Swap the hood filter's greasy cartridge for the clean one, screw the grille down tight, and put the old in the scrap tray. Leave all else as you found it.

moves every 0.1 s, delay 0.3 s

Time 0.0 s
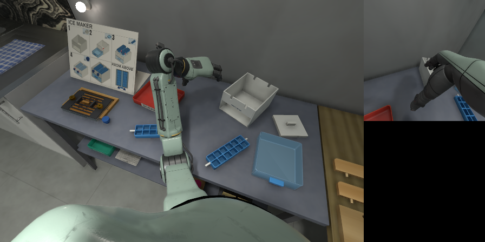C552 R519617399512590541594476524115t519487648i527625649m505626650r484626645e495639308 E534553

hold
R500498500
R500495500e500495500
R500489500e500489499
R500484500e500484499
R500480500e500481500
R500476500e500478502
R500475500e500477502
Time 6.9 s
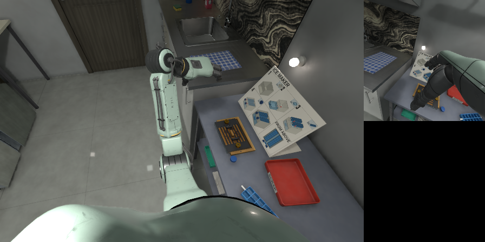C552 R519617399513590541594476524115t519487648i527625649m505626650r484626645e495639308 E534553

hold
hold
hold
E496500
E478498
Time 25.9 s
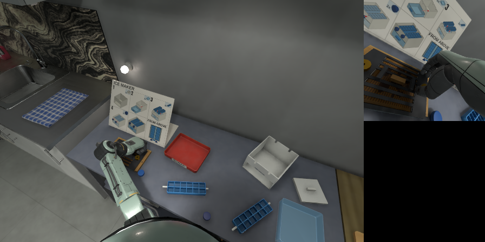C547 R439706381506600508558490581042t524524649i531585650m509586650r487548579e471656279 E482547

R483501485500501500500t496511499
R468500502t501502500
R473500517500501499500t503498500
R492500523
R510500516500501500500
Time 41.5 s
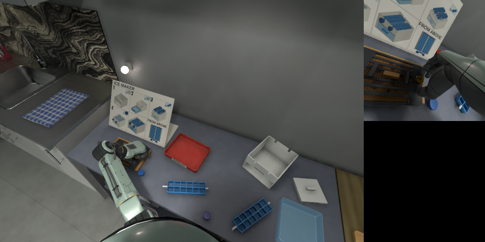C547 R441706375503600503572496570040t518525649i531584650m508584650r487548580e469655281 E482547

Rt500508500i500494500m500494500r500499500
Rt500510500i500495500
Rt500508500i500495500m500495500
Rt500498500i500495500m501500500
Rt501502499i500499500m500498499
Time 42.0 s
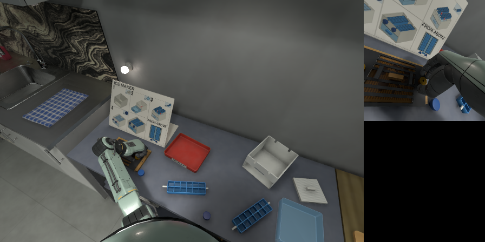C547 R439706377500600500572500570028t519533648i531579650m508579650r487548580e469654283 E482547

Rt501508498i500498499m500496498r500501498
Rt501515496i499496498m499493497r500500496
R500500500500497500500t501515496i499495498m500493497
R500500500500484500500t501515496m500492498r500500496
R500500501500470500500t501514496r500500497
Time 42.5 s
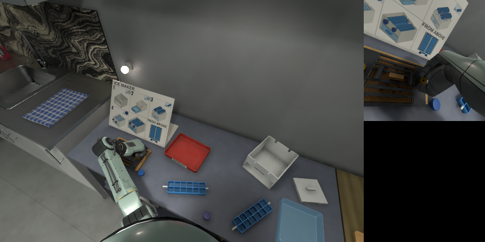C547 R439706377500600500572500570020t520536648i531574650m508576650r487548579e469654282 E482547

R501499500500469500500r500500497
R501497500500476501500m500493497r500501497
R500497501500482501500t499514496i499495499r500501497
R500496501501486501500
R500496501501490501500t498514496r500501497
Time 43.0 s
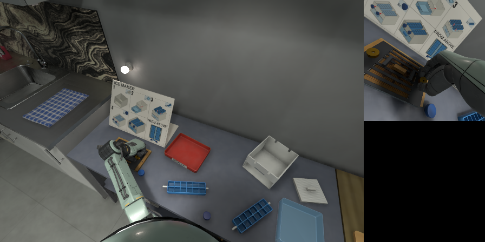C547 R439706377501600499548500588018t521537648i530573649m508575650r487548574e475658276 E482547

R500496501501493500500
hold
R500496501500499500500r500501498
hold
hold
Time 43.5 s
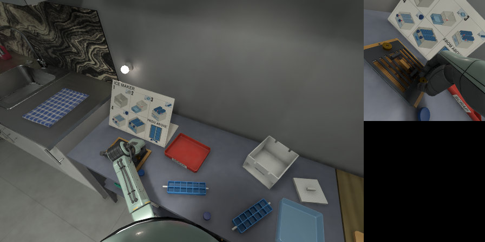C547 R439706377500600500519500598018t521537648i530572649m508575650r487550569e480660272 E482547

R501497501
R501499501
R501502501t498511497i500498499m500495498
Rt499504499i500499500m500499500
Rt501500500i500501500m500501500
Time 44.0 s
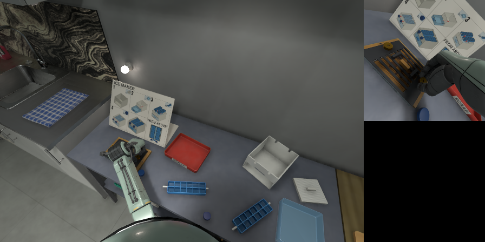C547 R439706377500600500518500598018t521537649i530572649m508575650r487551567e480660272 E482547

Rt500499500i500501500m500501500
Ri500502500m500501500
Rt500500499i500502500m500502500
Rt500498499i500504500m500504500
Rt499497499
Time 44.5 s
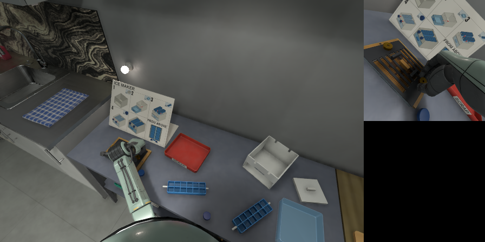C547 R439706377500600500518500598022t521534649i530573649m508576650r487551567e480660273 E482547

Rt499497500
Rt499499500i500502500r500499501
R499500499500503500500i500502500r500498506
R499500499500515500500t499501500i500503500r500498509
R500500500500528500500r500499509
R499500501500534500500r500499506
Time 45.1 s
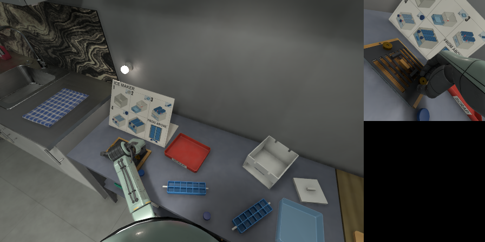C547 R439706377500600500518500598029t520531648i530577649m508580650r487551567e480660273 E482547

R499500501500537500500t500499500i500502500m500502500r500500504
R497499499501528498500t500495500i500505500m500506500r500500502
R493499496503512496500
R492499496504502495500
R496499499505500495500
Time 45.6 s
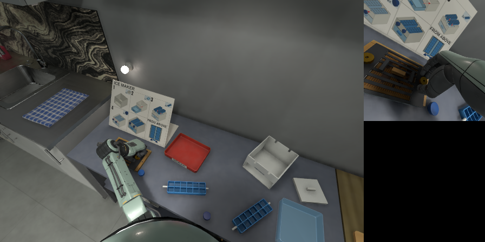C547 R439706377499600500564500577030t520532648i530580649m508580650r487548578e471655280 E482547

R502499508503500496500
R507501517501500498500
R512500514
R516500500
R522500492
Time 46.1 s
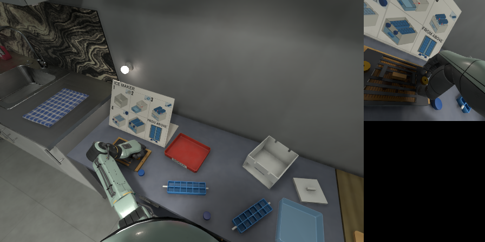C547 R437706378508599507571490570040t519527648i530585649m508586650r487549579e466653282 E482547

R529500493t496505500i500501501
R521501488t493511499
R500501480t497516499
R478501487t500506500
R466500505t501500500
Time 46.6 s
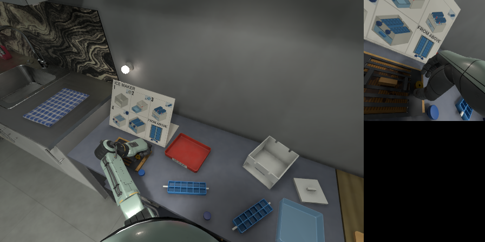C547 R447706379508599507571490569052t520515649i530585650m508586650r487549579e472656280 E482547

R474499519t502497500
R496500523
R512500514
R518499500
R522500491
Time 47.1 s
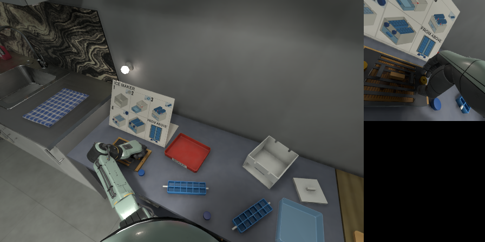C547 R438706378508599507571489569039t519528649i530586650m508586650r487549579e467653282 E482547

R528501492t495505500
R520501488t493511499
R500500481t498515499
R490501481t500506499
R492500490t501500500
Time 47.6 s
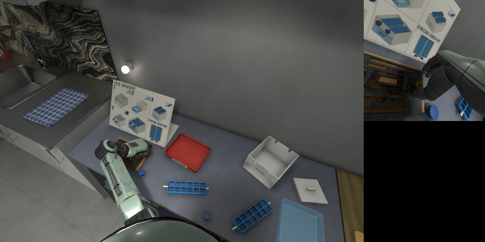C547 R447706379508599507571490569051t520516649i530586650m508586650r487549579e472656280 E482547

R497500497
Rt501497500
hold
hold
R483500509
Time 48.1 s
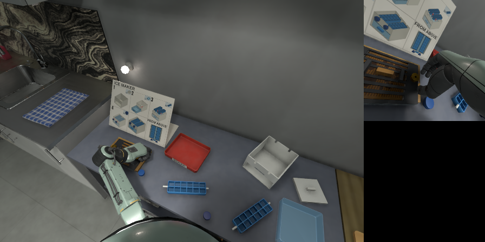C547 R445706373508599507571489569039t519528648i530586650m508586650r487549579e473658275 E482547

R470500518
R482499523
R502500521
R514499509
R519498495
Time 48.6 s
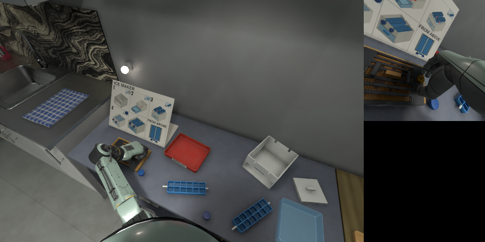C547 R438706377508599507571489569041t519526648i530586650m508586650r487549579e468654280 E482547

R525500491
R527501492t497508500
R512501487t499513499
R490500481499500501500t501503500i500497500m500498500
R477500493496500504500t501496500i500495500m500495500
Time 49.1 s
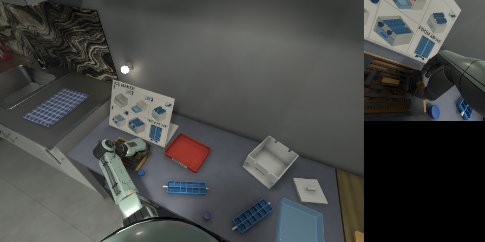C547 R444706379508599507571490570051t520516649i530586650m508586650r487549579e471655281 E482547

R475500510493500507500
R485499513t501506499i500498499m500500499
R496500506498500502500t500503500i500499500m500499500
Rt500505500
Rt500505500i500498500m500497500
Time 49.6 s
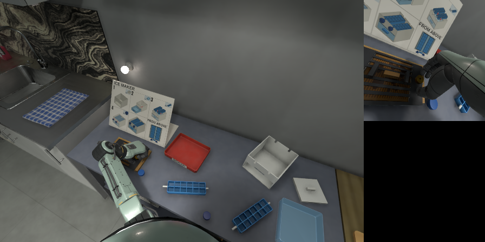C547 R440706376502600502572498570040t519523649i530582650m508582650r487549579e470655281 E482547

Rt500508500i500494500m500494500
Rt500511500m500491500
Rt500510500i500495500m500496500
Rt500503500i500495500m500501500
Rt500502499i500498499m500498499
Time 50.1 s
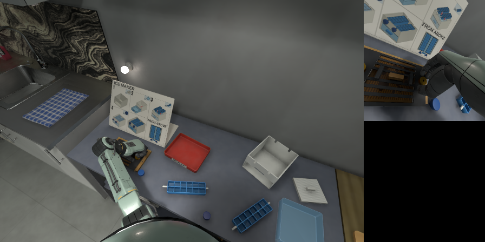C547 R439706377500600500572500570029t520531648i530579650m508579649r487549579e469654283 E482547

Rt501508497i500496498m499494498r500500497
Rt501509497m499493498
R500500500500497500500r500500496
R500500500500484500500i499496499m500494498r500500497
R501500500500470500500t500509498r500500497
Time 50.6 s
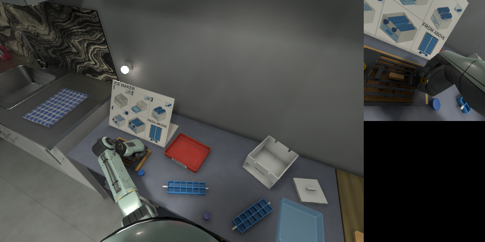C547 R439706377500600500572500570019t520536649i530573650m508576650r487549579e469654282 E482547

R501498500500469500500m500494498r500500497
R500497500500476501500t500512497m500493498r500501497
R500497500501482501500t500513496i499495499r500501497
R500498501501486500500t500514496m500492497r500501497
R500498500500490500500r500501497
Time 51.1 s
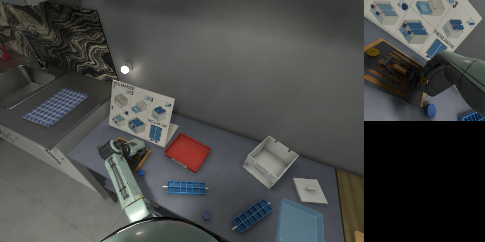C547 R439706377501600499543500590018t520537648i530572649m508575650r487549573e475658276 E482547

R500498500500494500500r500501497
R500499500500497501500t500511497i500496499m499493497r500501498
Rt500509498i500497499m499494498r500501499
R501500500500500500500
hold
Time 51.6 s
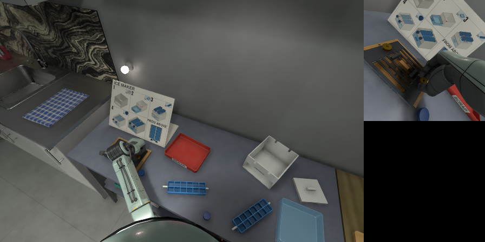C547 R439705377501600500520500598018t520537648i530572650m508575650r487550569e479660273 E482547

hold
R502494500
R504486499
R517487496
R534496491
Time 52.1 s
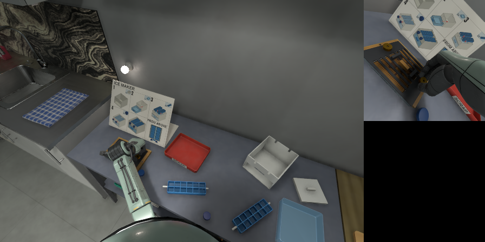C547 R439705377500600500519500598018t520537648i531572649m508575650r487551568e480660273 E482547

R544507487t500510497m500493497
R544516487t500512497i499496499
R534522491t500513496m500492496
R519524495t500514496i499495498
R507521498
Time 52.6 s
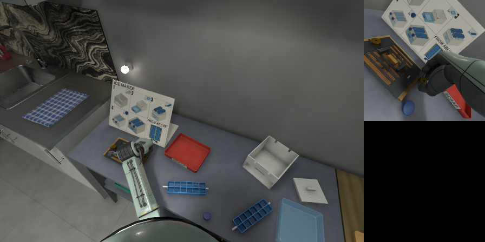C547 R452702374500600500519500598018t520537648i531572649m508575650r487551568e486663267 E482547

R502514500t500510497i499497499m500493497
R500507500t500505499i500499500m500497499
Rt501500500i500500501m500500501
R500500499t500499500i500501500m500501500
hold
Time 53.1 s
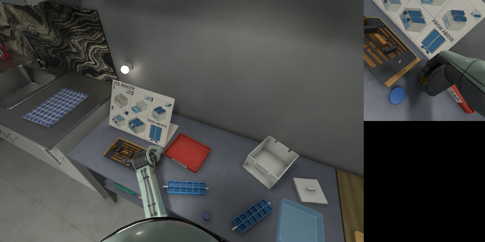C547 R462713371500600499519501598018t520537648i530572649m508575650r487551568e490665260 E482547

Rt500499500i500501500m500501500
Rt500499500i500502500m500502500
Rt500495500i500506500m500506500r500499501
Rt500493500i500509500m500507500r500498506
Rt500495500m500505500r500497508
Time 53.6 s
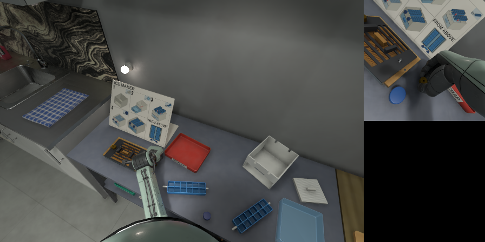C547 R462713371500600500519500598021t520535649i530574650m508577650r487551568e490665260 E482547

Rr500498508
Rr500499506
Rr500500504
hold
hold
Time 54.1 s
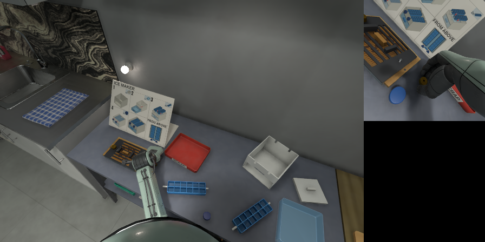C547 R462713371500600500519500598035t520529649i530583650m508584650r487548575e490665260 E482547

R500491500r500500501
R499481501
R493476503500501500500
R484475506500502500500
R470478512500505500500
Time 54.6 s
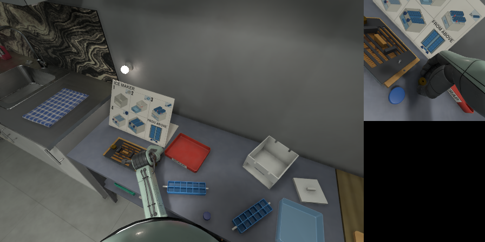C547 R462710371500600500519500598036t520529649i530583650m508584650r487548579e490665260 E482547

R458483517500507500500
R453487519499508500500
R452490519499508500500
R452493519500508500500
R452495519500507500500
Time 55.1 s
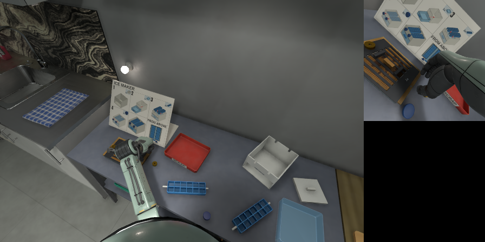C547 R447699377500600500527500596036t520529649i530583650m508584650r487548580e483662270 E482547

R454497518500507500500
R456498518501507500500
R460500516501506500500
R465501513500506501500
R471503511500505501500
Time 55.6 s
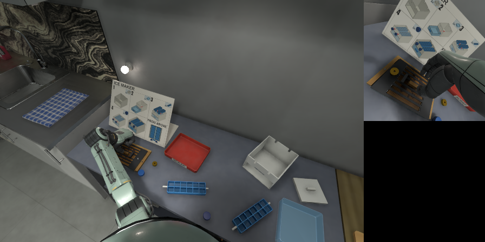C547 R421696387501600499542501591036t520529649i530583650m508584650r487548580e464649288 E482547

R477504509500504500500
R483505507
R490504504501501501500
R496504502501501501500
R499503500
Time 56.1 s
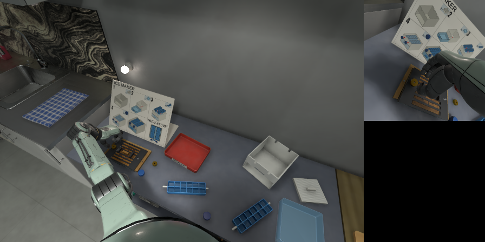C547 R404698393501600499550500586036t520529649i530583650m508584650r487548580e448633300 E482547

R499502500
hold
hold
hold
R501506500
